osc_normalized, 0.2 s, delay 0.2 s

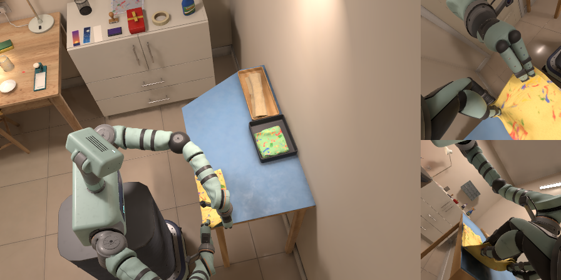R 412 -122 52, 18 67 -72, 16 70 70, 0, tips 12 30 105, 17 42 105, 3 41 107. L 501 -119 57, 10 45 -89, -10 89 44, 0, tips 13 -31 106, 17 -42 105, 4 -40 107. Base. Camera 462 -683 1616, 2 53 -85, 98 -18 -9

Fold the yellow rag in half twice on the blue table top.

[-0.002, 0.078, 0.075, -0.153, 0.009, 0.026, 1.00, 0.000, 0.000, 0.000, 0.000, 0.000, 0.000, 0.000, 0.000, 0.000, -0.002, 0.089, 0.073, -0.101, 0.020, -0.009, 1.00, 0.000, 0.000, 0.000, 0.000, 0.000, 0.000, 0.000, 0.000, 0.000, 0.000, 0.000, 0.000]
